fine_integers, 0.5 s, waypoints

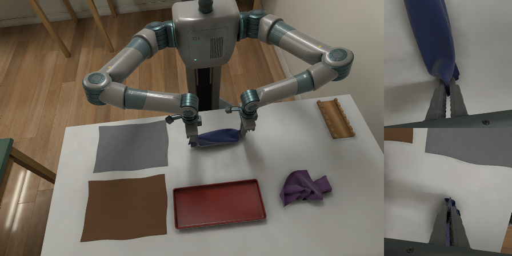R 527 -130 952, 0 0 -100, -100 0 0, 7. L 498 119 892, 0 0 -100, -100 0 0, 8. Base. Camera 1057 -133 1934, -51 1 -86, 11 99 -6
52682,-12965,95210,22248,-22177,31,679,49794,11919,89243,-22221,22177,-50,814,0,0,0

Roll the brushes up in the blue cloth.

54385,-12841,94732,22594,-21818,20,425,49795,11871,88931,-22218,22177,-49,800,-1,0,-1
